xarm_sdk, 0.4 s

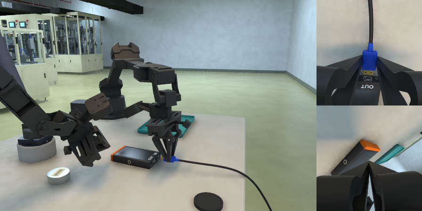R 225 -30 58, 38 76 -53, -59 64 49, 0. L 385 -23 35, 6 -3 -100, -23 -97 2, 19. Camera 450 -603 309, -15 96 -24, 99 15 -1
right.set_servo_cartesian([224.7, -29.9, 57.6, 137.2, 43.5, -170.0])
right.set_gripper_position(0)
left.set_servo_cartesian([384.6, -23.1, 34.8, 178.9, -3.8, -13.4])
left.set_gripper_position(245)

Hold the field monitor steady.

right.set_servo_cartesian([224.6, -30.0, 57.6, 137.2, 43.5, -170.0])
left.set_servo_cartesian([384.9, -23.7, 33.3, 178.8, -3.9, -13.4])
left.set_gripper_position(186)
